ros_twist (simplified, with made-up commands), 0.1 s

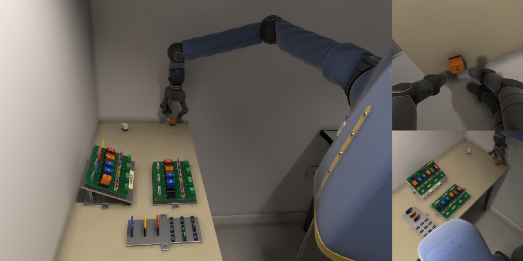R 845 -605 63, 13 -28 -95, 99 0 14, 34, tips 0 -29 177, 15 27 178, -15 28 178. Base. Camera 312 745 748, 25 -84 -47, -94 -32 7

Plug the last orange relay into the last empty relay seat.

twist: {linear: {x: -0.001, y: 0.001, z: -0.067}, angular: {x: 0.01, y: 0.01, z: 0.05}}
gripper: {position: 0.034}
thumb: {thumb_x: 0.000, thumb_y: 0.000, thumb_z: 0.000}
index: {index_x: 0.000, index_y: 0.000, index_z: 0.000}
middle: {middle_x: 0.000, middle_y: 0.000, middle_z: 0.000}
cmd_vel: {linear: {x: 0.000, y: 0.000}, angular: {z: 0.00}}
